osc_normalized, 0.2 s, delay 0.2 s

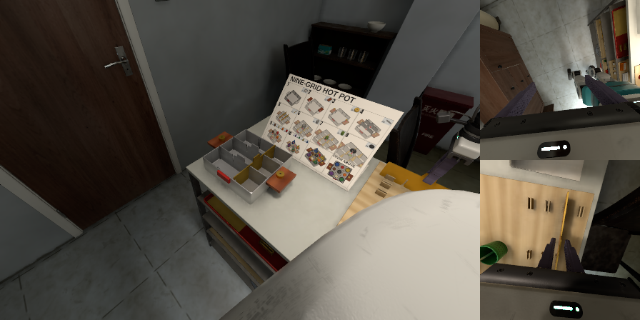R 121 -791 90, 0 1 -100, 19 -98 -1, 24. L 301 322 496, 0 0 -100, 0 -100 0, 128. Base. Head -34 45. Camera 137 -46 574, 59 -40 -70, -57 -82 0

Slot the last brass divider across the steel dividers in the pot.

[-0.002, -0.002, -0.003, -0.002, 0.000, -0.004, 1.00, 0.000, 0.000, 0.000, 0.000, 0.000, 0.000, -1.00, 0.000, 0.000, 0.000, 0.000, 0.000]
